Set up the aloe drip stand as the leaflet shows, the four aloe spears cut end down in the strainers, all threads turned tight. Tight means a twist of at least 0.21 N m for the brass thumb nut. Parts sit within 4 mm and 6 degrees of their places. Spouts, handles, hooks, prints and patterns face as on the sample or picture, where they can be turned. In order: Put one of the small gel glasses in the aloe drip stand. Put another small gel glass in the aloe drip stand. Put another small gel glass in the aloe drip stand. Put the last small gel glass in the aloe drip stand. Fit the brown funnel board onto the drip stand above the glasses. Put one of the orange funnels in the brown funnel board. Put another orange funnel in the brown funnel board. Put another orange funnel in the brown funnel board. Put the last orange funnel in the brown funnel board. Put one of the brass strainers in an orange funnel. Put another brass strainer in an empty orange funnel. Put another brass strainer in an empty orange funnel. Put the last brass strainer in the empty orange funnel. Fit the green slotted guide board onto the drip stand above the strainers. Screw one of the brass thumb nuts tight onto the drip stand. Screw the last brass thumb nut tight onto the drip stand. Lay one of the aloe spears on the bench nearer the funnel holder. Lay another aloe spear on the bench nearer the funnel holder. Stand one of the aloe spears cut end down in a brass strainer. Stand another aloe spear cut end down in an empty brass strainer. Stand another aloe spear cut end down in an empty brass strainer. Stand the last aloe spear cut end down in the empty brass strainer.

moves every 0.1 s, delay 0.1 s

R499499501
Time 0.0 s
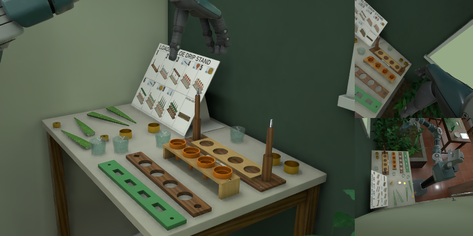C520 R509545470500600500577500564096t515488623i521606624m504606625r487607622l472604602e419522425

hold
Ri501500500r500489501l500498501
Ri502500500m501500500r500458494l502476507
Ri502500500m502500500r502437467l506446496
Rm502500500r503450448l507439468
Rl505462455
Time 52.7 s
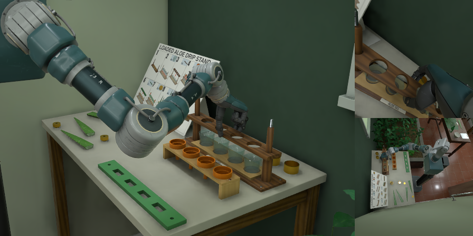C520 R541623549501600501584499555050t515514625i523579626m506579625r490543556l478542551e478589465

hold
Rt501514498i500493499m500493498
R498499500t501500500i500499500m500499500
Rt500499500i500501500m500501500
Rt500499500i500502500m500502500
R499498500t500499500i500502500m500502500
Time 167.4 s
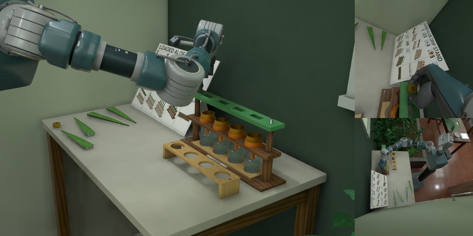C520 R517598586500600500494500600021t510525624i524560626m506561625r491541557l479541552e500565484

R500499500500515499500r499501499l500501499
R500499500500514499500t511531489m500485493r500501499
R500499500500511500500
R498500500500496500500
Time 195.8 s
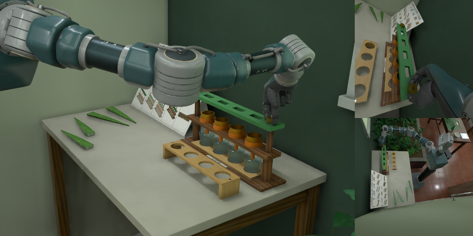C520 R564598514500600500504500600021t512526624i523561625m506562625r491540560l480539555e498551445

R499499500500511499500r500501497l500500498
R499499500500507500500
R499499500500505500500
R499499500500505500500t509530489r499501499l500501499
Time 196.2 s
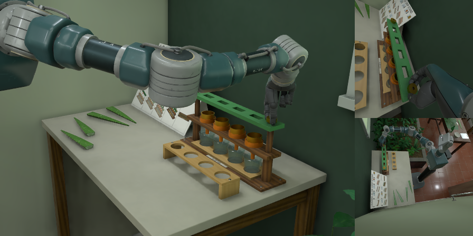C520 R564598514500600500518500598020t512526624i525560625m506562625r491541557l479539552e497551441

R499499500500505500500
R499499500500505499500
R499499500500505499500t510530489r500502499l500501499
R499499500500506500500
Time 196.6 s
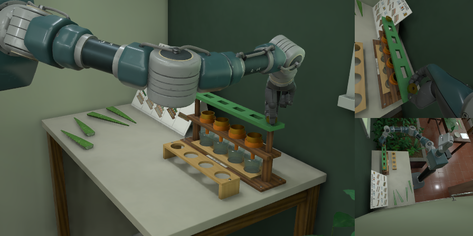C520 R564598514501600500525500597020t512526624i525560625m506562625r490542557l479540552e496550439

R498499500500499500500
hold
hold
hold
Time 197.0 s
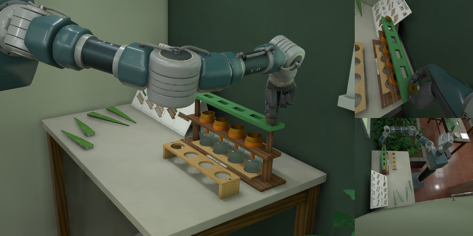C520 R564598514500600500524500597020t513526624i525561625m506562625r490543556l478541551e496550439

hold
Rt507520494i497490497m500490496
R498498500t502505499i499498499m500498499
Rt500499500i500501500m500501500
Rt500499500i500501500m500501500
R498498500500498500500t501499500i500502500m500501500
R498498500500496500500t501498500i500502500m500502500
R498499501500493500500t501494500i500509500m500507500r500499502l500499501
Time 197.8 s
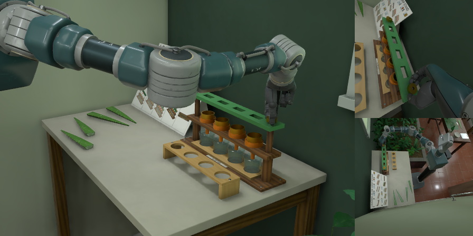C520 R564598514500600500522500598026t513524624i525564625m506565625r490543556l478541551e496550439

R498499501500489500500t501495500i500509500m500509500r500497503l500498505
R498499500500485500500t501498500i499507500m500506500r500499505
R498499500500483500500r500499503
R499499500500482500500t501501501r500500502l501500502
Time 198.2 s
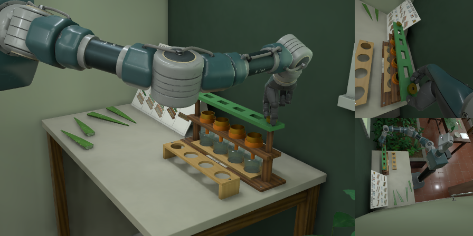C520 R564598514500600500504500600039t514519624i524572625m506573625r490541560l478539555e498551443

R498499500500481500500r500501504l501500502
R498499500500481500500r500500504
R498499500500481500500r500500502l500500502
R498499500500481500500r500500502l500500502
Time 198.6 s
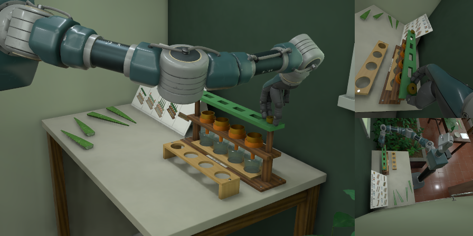C520 R564598514500600500476500597038t515520625i524573625m506573625r490541564l479539557e500552452

R497499500500482500500r500499501
R497498500500485500500r500499501
R497498500499488500500r500499501
R497499500499491500500
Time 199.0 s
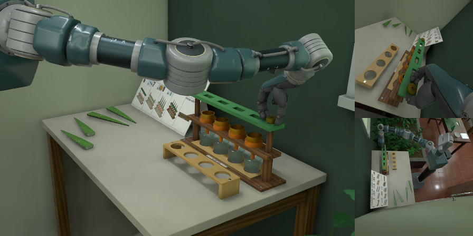C520 R564598514500600501452499588038t515520625i524573625m506573625r490540565l479539559e503551463

R498499500500494499500
hold
hold
hold
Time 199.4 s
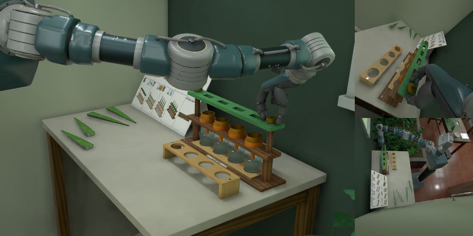C520 R564598514501600501446500584038t515520625i524573625m506573625r490540566l479539559e504550468

R496499500t500506500i500495500m500495500
hold
R497500500500503500500t500506500i500495500m500495500
R497500500500507500500t500501499i500495500m500495500
R497499500500511500500i500495500m500495500
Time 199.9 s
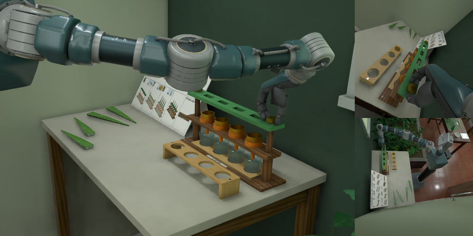C520 R564598514501600500448500585030t515523625i524568625m506569625r490540566l479539559e504550466

R497499500500513500500i500495500m500495500
R497499500500514500500i500495500m500495500e496501481
R498499500500515500500i500495500m500499500
R498499500500515500500t501507499i499498499m500497499
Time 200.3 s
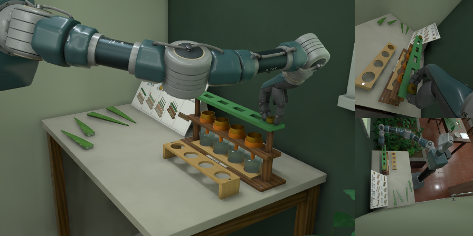C520 R564598514500600500464500593025t514523624i524562626m506563626r490540566l479539559e502551458

R498499500500515500500t502519496i498493497m500492496r500500498l500500498
R499499500500514499500t503524493i498491496m500489495r500500497l501500497
R499499500500514499500t505524493i498490496
R499499500500515500500t506526492i498489496m499487494r500500497l501501497
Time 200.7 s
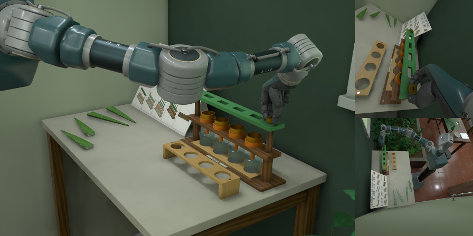C520 R564598514500600500485500599022t512525624i524561625m507563625r490540564l479539558e500552450

R499499501501514500500t508528490i498488495m498485493r500500497
R500499501501511499500t509530490i498487496r500500497l500500498
R498499500500500500500t510530490r500500497l500500498
Rl500500498
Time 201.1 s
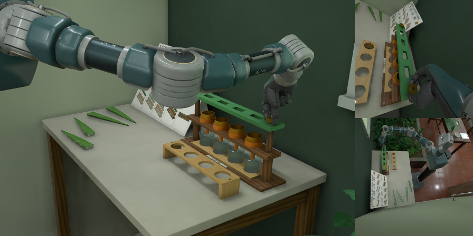C520 R564598514500600500503500600021t510526624i524560625m506563625r490540561l479540555e498552444

Rt511529490i497487495m500484493r500501497l500501498
hold
hold
R498499501500507500500m500485493r499501499l500501499
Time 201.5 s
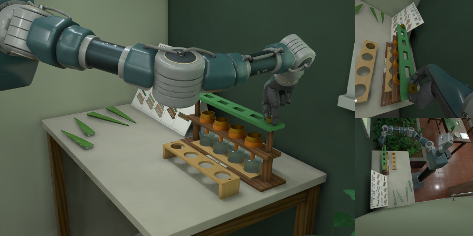C520 R564598514500600500501500600020t511526624i524560625m505563625r491541557l479540552e498552445

R498499501500514500500
R498499501500517499500
R498500501500517499500t512530489r500502499
R500499500500517500500
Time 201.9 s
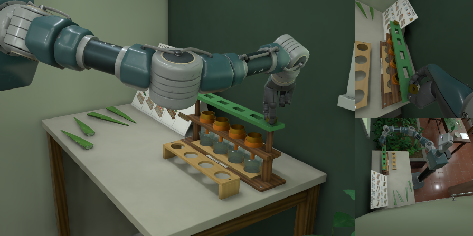C520 R563598514500600500516500599020t515526624i524558625m506563625r490541557l478541551e497551441

R500499500500516500500t507530489i498491496
R500499500500511499500
R501499499t501530489i498489497m499480492
hold
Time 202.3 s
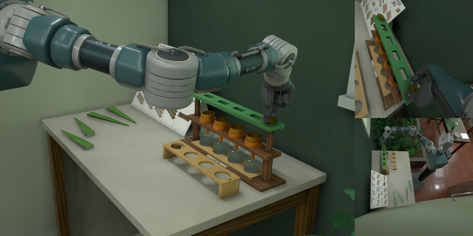C520 R563598514500600500536500593015t521529623i524556623m506563625r490543556l478541551e495550437

Rt498528489m499480491
Rt496517494i499496498m500486494
Rt495496502i500501500m501498499
R501498494t496488503i500503500m501505501
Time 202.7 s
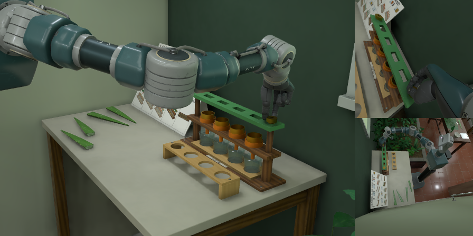C520 R563598516500600500537500593000t525542620i523552624m504558624r490543556l478541551e495550437

Rt496486503i500503500m501506501
R500498495499500500500t495486503i500503500m500505500
R500499495499498500500t495485503i501503500m500504500
R501500495499496500500t493481504i501508501m500506500r500499501l500499501
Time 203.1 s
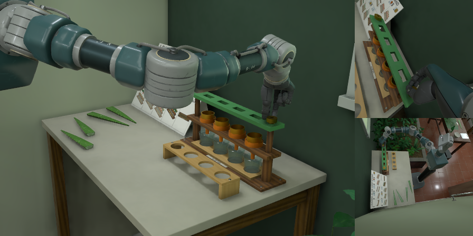C520 R563597516500600501537500593005t527540620i523556624m505564625r490543556l478541551e495550437

R501501495499493500500t489474504i501514501m501509500r500500503l501498503
R501501494499490499500t487470504i500513501r500499504l500498505
R501502493499487499500t485470503i499509501r500498507
R498500500500484500500t492494500l500500502
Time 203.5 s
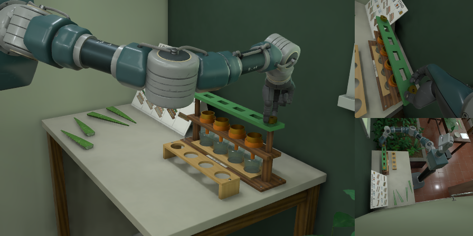C520 R564598514500600500529500596037t520519624i524569625m506572625r490542559l479540554e495551438

R497499503500483500500t499508500r500500503l501500502
R498498502500482500500t502512500i500501500r500500502
R499499500500482500500r500500502l500500502
R499499500500484500500t501504500l500500502
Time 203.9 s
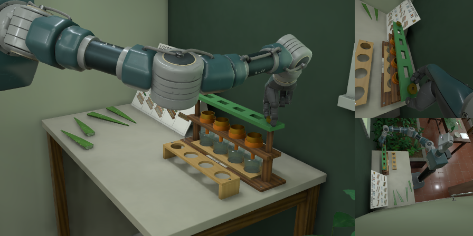C520 R564598514500600500504500600042t514516624i523573626m506574625r490541564l479539557e498552444

R499499499500487500500
R498499499500489500500
R498500500500492500500
R498499500500495500500
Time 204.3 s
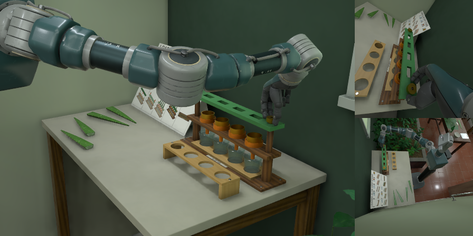C520 R564598514500600500483500599038t515520624i524573625m506574625r490541566l479539559e500553451

hold
hold
R498499500
hold
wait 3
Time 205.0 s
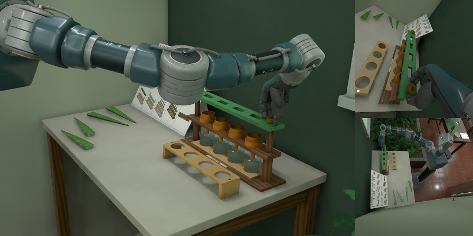C520 R564598514500600500479500598038t515520624i524573625m506574625r490541566l479539559e501553453

R499499500
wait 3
R497499500t500505500i500495500m500495500
hold
Ri500495500m500495500
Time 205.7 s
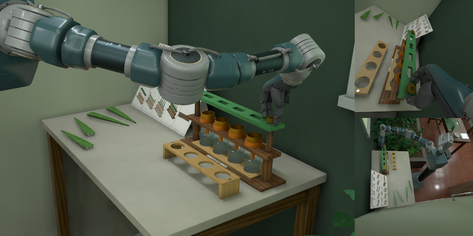C520 R564598514500600500479500598036t515521624i524572625m506573625r490541566l479539559e501553453

Rt500499500i500495500m500495500
R497499500500503500500i500495500m500495500e500497497
R497499500500506500500i500495500m500495500
R498499500500508499500i500495500m500495500
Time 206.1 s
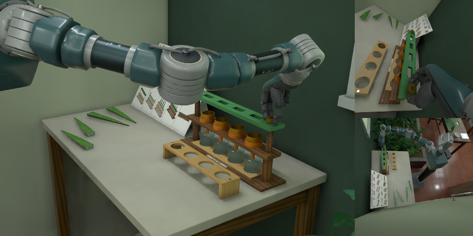C520 R564598514500600500480500598028t515522625i524565626m506566625r490541566l479539559e500552452

R498499500500508500500i500494500m500495500
R499499500500508500500i500499500m500495500
R499499500500508500500t501508499i499496499m500497499
R499499499500508499500t502521495i498492497m500493496r500500498l500500498
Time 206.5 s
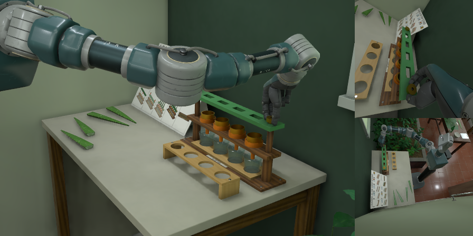C520 R564598514500600500492500600025t514521625i524561626m506561626r490541566l479539559e499552448

R498499499500508499500t503531490i498486494m499488493r500500497l501500497
R498499500500508500500t504532489i498484493m499486492
R499499500500508500500t506532489i497483493m499484492r500500497l501501498
R499499500500506500500i496484494r500500497l501501498
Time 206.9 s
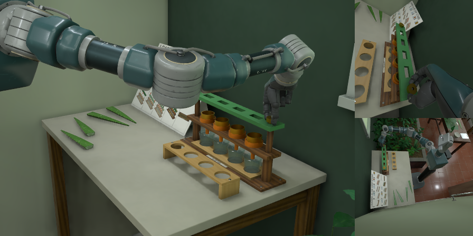C520 R564598514500600500504500600021t512525624i525560625m506561625r490541563l479539556e498552444

R499499500500504500500l500500498
R499499500500503500500t509532489i497484494m499484493r500500497l500500498
R499499500500503499500
R499499500500503499500r500501497l500501498
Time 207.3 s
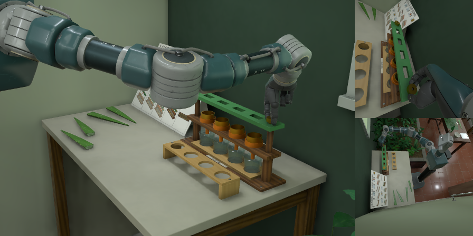C520 R564598514500600500510500599021t511524624i523560625m506561625r490540561l479540554e497552443

R499499500500503500500
R499499500500503500500
R498499500500503500500t510532489r499501498l500501499
R498499500500503500500
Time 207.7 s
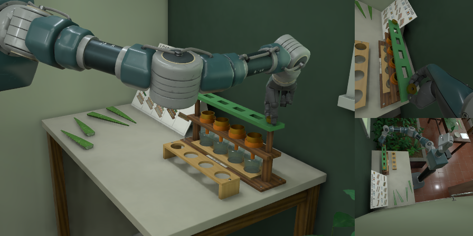C520 R564598514500600500515500599021t511525624i524560625m506561625r490541557l479541552e497552442

R498499500500503500500
R498499500500503500500
R498499500500503500500
R498499500500499500500t511532489i496483494r500501500
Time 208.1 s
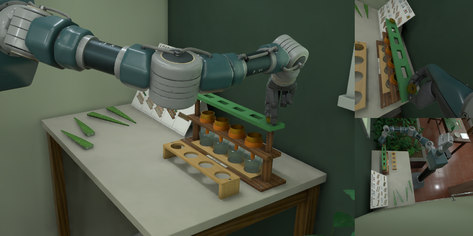C520 R564598514500600500518500598020t511525624i524560625m506561625r490542556l478542551e497551441

hold
hold
Rt512532488i497482493
hold
R498499500500503500500
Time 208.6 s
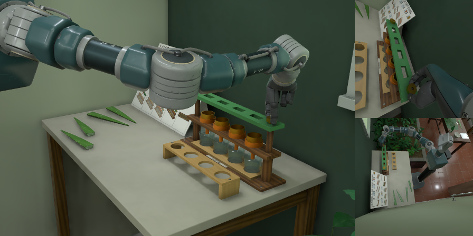C520 R564598514500600500517500599021t512525624i524561626m506560625r490543556l478542551e497552441

R497499501500510500500
R497499501500516499500
R498499501500518499500
R499499500500518500500
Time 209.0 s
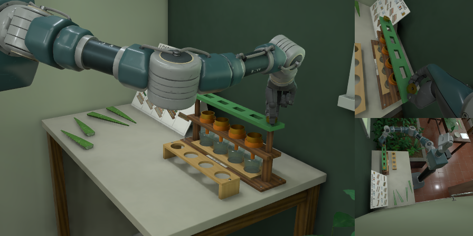C520 R564598514500600500529500596020t515525624i525559626m506561625r490543556l478542551e496551438

R499499500500518500500
R499499501500516499500
R499499500500510499500t512532488i496485493
R499499500
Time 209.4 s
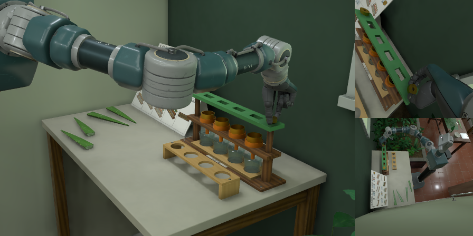C520 R564598514500600500552500586020t512525624i525558625m506561626r490543556l478542551e494550435

hold
Rt514533488m499483492
Rt510522494i497491496m500489495
Rt502505499i499498499m500497499
R499498500t500499500i500501500m500501500
Rt500499500i500501500m500501500
R499497500t501499500i500501500m500502500
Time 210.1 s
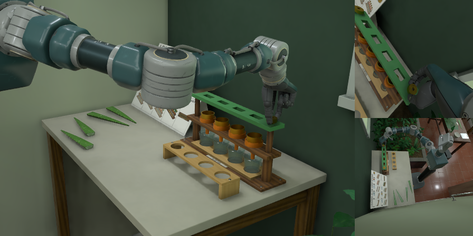C520 R564598514500600500554499584023t511523624i525559625m506563626r490543556l478542551e494549435

R498492500t501498500i500502500m500502500
R497485501t502495500i500509500m500507500r500499502l500499501
R494476503t503491500i500516500m500512500r500499504l500498504
R487474508500501500500t502495500i499514500r500499503l500499503
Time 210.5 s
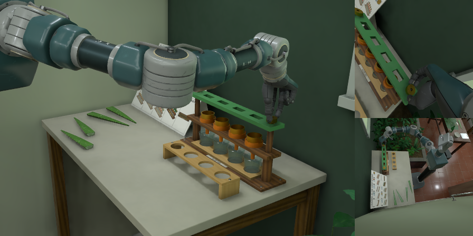C520 R564595514501600500555499584029t512520624i525563625m506566626r490542557l478541551e494549434

R472484516499503500500t502499500i498507500r500499506l501499505
R460496524499504500500t501502500m500502499l501499504
R455506527500504500500r500499505l501499504
R454510528500504500500r500500502e500500500
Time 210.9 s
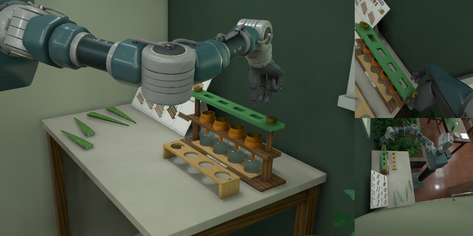C520 R554588521501600500558500582045t515516624i524576625m506576626r490541563l479539557e493547433

R454512529500504501500r500500502
R454511529500504501500l500500501
R453512528500504500500
R453512528500504500500
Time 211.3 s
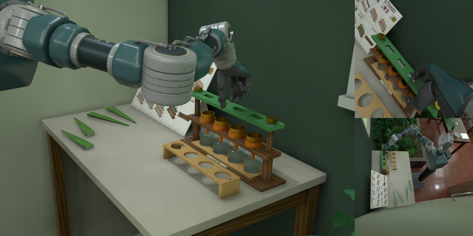C520 R534593533500600500562500578044t515517624i524576625m506576625r490540566l479539559e494548435

R454512528500504500500
R454511529500504500500
R454511529500505500500
R454511528500505500500e507517532
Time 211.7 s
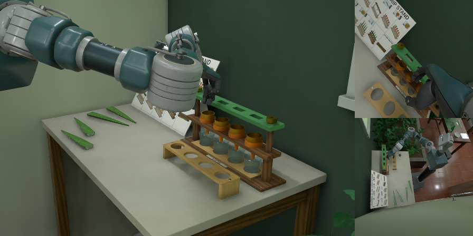C520 R515598545501600500567500574044t515517624i524576625m506576625r490540566l479539560e497555444

R454511528500504500500e506516536
R454511528500504500500e504518540
R453512528500504500500e501520544
R454512528500504500500
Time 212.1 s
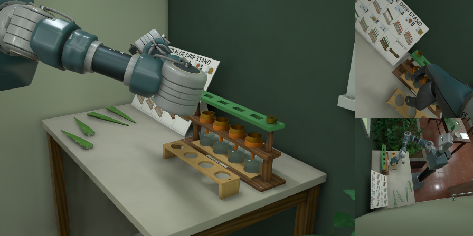C520 R495603558500600500572500569044t515517624i524576625m506576625r490540566l479539560e500563460

R454511528500504500500
R454511528500504500500
R454512528500504500500
R454512528500504500500e482517551
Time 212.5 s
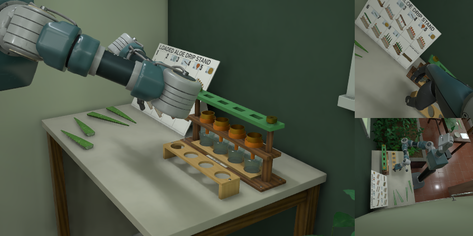C520 R475608570500600500576500564044t515517624i524576625m506576625r490540566l479539560e497572482

R454511528500504500500e479514550
R454511528500504499500e474514549
R454512528500504499500e470514546
R454512528500504500500e467512543
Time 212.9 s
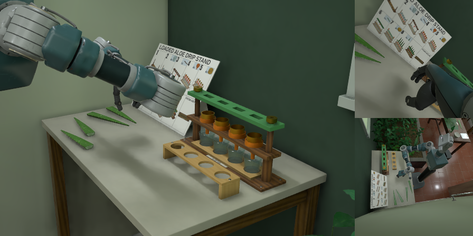C520 R456614583500600500580500559044t515517624i524576625m506576625r490540566l479539560e488580504

R454512528500504500500e465510541
R454512528500504500500e462509539
R454511528500504500500e462504538
R455513527500504500500e465495536
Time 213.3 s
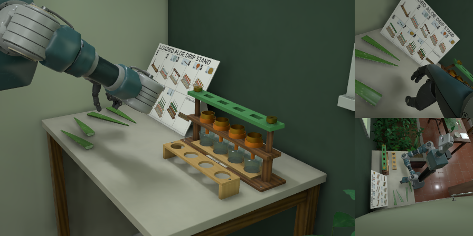C520 R436619595500600499584500554044t515517624i524576625m506576625r490540566l479539560e472584523

R459520525501504500500e465497530
R466526521501503500500
R477529513500502500500
R488528506
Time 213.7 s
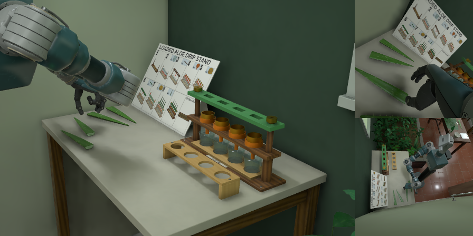C520 R419628606501600499587500549044t515517624i524576625m506576625r490540566l479539560e456584536

R495522501e490512495
R499513499
R500506499
hold
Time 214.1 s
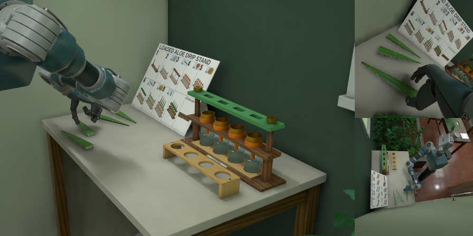C520 R415637608500600499587500549044t515517624i524576625m506576625r490540566l479539560e451589535

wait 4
R500500499
hold
R500499499
hold
hold
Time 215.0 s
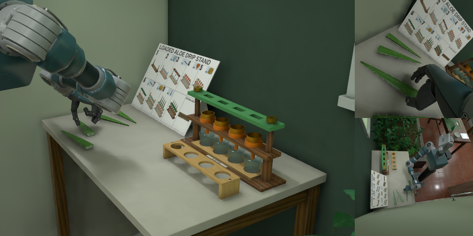C520 R416638608500600499587500549044t515517624i524576625m506576625r490540566l479539560e451589535

R499503500
R499507500
R499512500
R499515500
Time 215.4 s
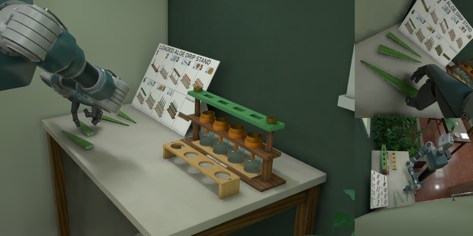C520 R416640608500600499587500549044t515517624i524576625m506576625r490540566l479539560e450589535

R499513499
R499508499
R500504499
hold
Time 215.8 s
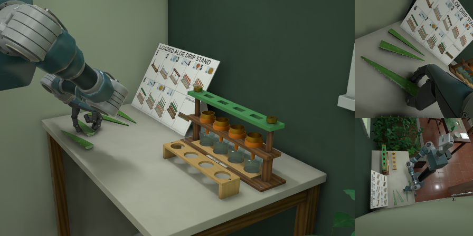C520 R415645608500600499587500549044t515517624i524576625m506576625r490540566l479539560e449591534

hold
Rt500501500
Ri500501500
Rt500505500i500495500m500496500
hold
Rt500505500m500496500
Rt500504500i500495500m500496500
